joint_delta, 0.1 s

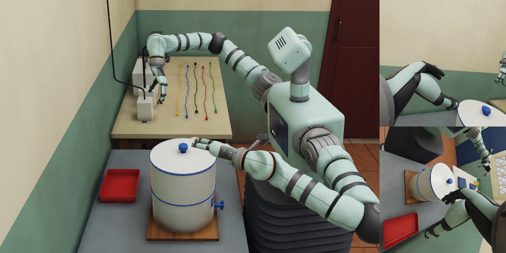R joints 114 82 -95 85 -69 93 54, 514 -287 429, 37 -3 -93, -39 90 -19, 76, tips 13 -5 104, 18 83 106, 3 84 105. L joints -3 87 24 140 83 -19 79, 398 194 468, 23 -88 -42, -90 -3 -43, 64, tips 13 -1 105, 18 -77 106, 3 -78 105. Torso joints 244. Base. Camera 615 1195 1081, -14 -87 -47, -99 16 0

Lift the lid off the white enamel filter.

R501501500502500500501492t500506501i500498500m500498500 L723556282507374477644491t500488500i500507500m500504500 B500500500
